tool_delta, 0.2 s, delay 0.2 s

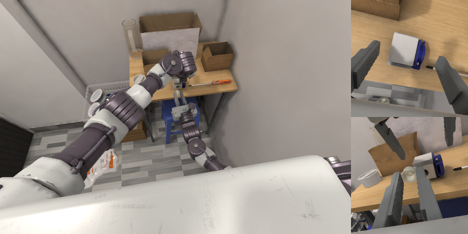R 10 608 478, -27 -8 96, 96 8 28, 21. L 22 591 565, -7 84 53, 99 0 13, 92. Camera 1410, 0 87 49, 100 0 0

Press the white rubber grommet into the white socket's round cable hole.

R468517521483491490479 L501499508500500500500
